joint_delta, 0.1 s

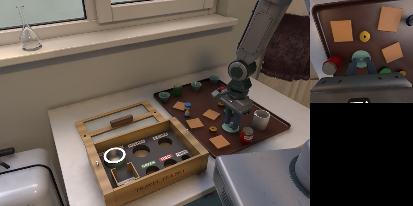R joints 3 41 12 128 -35 14 -69, 440 49 30, 0 0 -100, 94 33 0, 29. Torso joints 533. Base. Camera -236 413 594, 83 -10 -55, -12 -99 -1

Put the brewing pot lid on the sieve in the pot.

R501500500499500501499479 B500500500
